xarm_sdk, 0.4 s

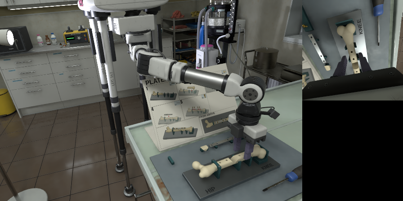R 906 66 83, 1 0 -100, 100 -8 1, 36. Base. Camera 1256 -398 552, -82 35 -45, 43 90 -7
arm.set_servo_cartesian([906.2, 66.2, 83.3, 179.5, 0.2, 85.5])
arm.set_gripper_position(276)
base.move(0.0, 0.0, 0.0)

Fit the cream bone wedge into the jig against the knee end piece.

arm.set_servo_cartesian([848.2, 45.9, 101.1, 179.8, 0.6, 85.5])
